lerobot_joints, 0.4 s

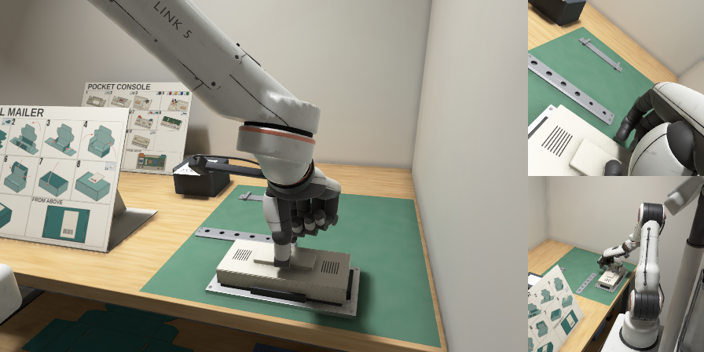R joints 72 30 106 -109 -51 81, 361 -489 846, 3 -1 -100, 100 -7 3, 18, tips 25 40 151, 24 96 157, 9 62 105, -14 57 94, -30 56 84. Torso joints 495. Base. Camera -175 -573 1199, 91 21 -36, 21 -98 -4
{"j1.pos": 72.2, "j2.pos": 30.2, "j3.pos": 106.0, "j4.pos": -109.1, "j5.pos": -50.5, "j6.pos": 81.4, "grip.pos": 13, "thumb_x.pos": 24.8, "thumb_y.pos": 39.9, "thumb_z.pos": 150.7, "index_x.pos": 24.1, "index_y.pos": 96.0, "index_z.pos": 156.6, "middle_x.pos": 9.0, "middle_y.pos": 61.9, "middle_z.pos": 105.0, "ring_x.pos": -14.1, "ring_y.pos": 57.2, "ring_z.pos": 93.7, "little_x.pos": -30.3, "little_y.pos": 55.7, "little_z.pos": 84.3, "t1.pos": 495.4, "forward.pos": 0.0, "left.pos": 0.0, "turn_left.pos": 0.0}

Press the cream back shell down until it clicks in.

{"j1.pos": 72.5, "j2.pos": 31.8, "j3.pos": 106.5, "j4.pos": -107.0, "j5.pos": -49.9, "j6.pos": 78.2, "grip.pos": 16, "thumb_x.pos": 22.8, "thumb_y.pos": 35.2, "thumb_z.pos": 156.0, "index_x.pos": 24.1, "index_y.pos": 95.8, "index_z.pos": 156.6, "middle_x.pos": 9.0, "middle_y.pos": 61.3, "middle_z.pos": 104.6, "ring_x.pos": -14.3, "ring_y.pos": 57.3, "ring_z.pos": 93.5, "little_x.pos": -29.9, "little_y.pos": 56.2, "little_z.pos": 84.0, "t1.pos": 493.7, "forward.pos": 0.0, "left.pos": -0.1, "turn_left.pos": 0.0}
